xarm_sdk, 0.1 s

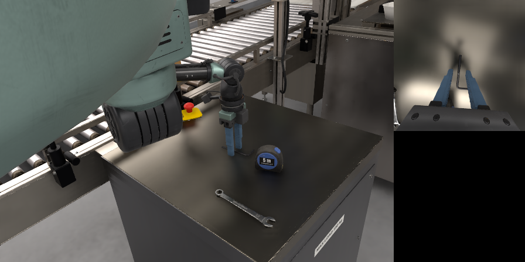R 446 166 852, 0 0 -100, 99 13 0, 31. Camera -175 -388 1420, 56 65 -51, 71 -70 -10
arm.set_servo_cartesian([446.3, 165.6, 852.1, 179.8, 0.0, 97.4])
arm.set_gripper_position(332)

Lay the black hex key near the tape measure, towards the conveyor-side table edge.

arm.set_servo_cartesian([444.8, 164.7, 854.0, 180.0, -0.2, 97.7])
arm.set_gripper_position(336)
